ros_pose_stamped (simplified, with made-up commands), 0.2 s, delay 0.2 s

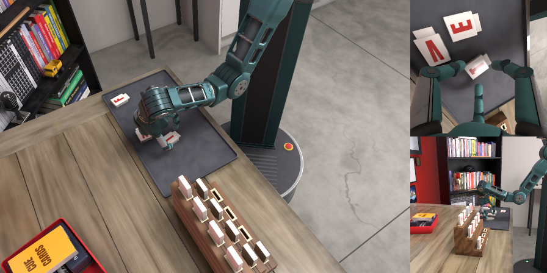R 320 -308 785, -28 22 -93, 16 97 18, 58, tips 0 -37 152, 32 19 153, -32 19 153. Base. Camera 920 -97 1587, -60 -9 -79, -13 99 -1
pose: {position: {x: 0.3203, y: -0.3080, z: 0.7852}, orientation: {x: -0.068, y: -0.981, z: -0.103, w: 0.149}}
gripper: {position: 0.0580}
thumb: {thumb_x: 0.0000, thumb_y: -0.0374, thumb_z: 0.1522}
index: {index_x: 0.0321, index_y: 0.0185, index_z: 0.1527}
middle: {middle_x: -0.0324, middle_y: 0.0187, middle_z: 0.1527}
base: {forward: 0.0000, left: 0.0000, turn_left: 0.000}

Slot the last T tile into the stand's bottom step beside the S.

pose: {position: {x: 0.3185, y: -0.3044, z: 0.7676}, orientation: {x: -0.065, y: -0.981, z: -0.099, w: 0.152}}
gripper: {position: 0.0624}
thumb: {thumb_x: 0.0000, thumb_y: -0.0394, thumb_z: 0.1522}
index: {index_x: 0.0347, index_y: 0.0203, index_z: 0.1527}
middle: {middle_x: -0.0344, middle_y: 0.0197, middle_z: 0.1527}
base: {forward: 0.0001, left: 0.0000, turn_left: 0.000}
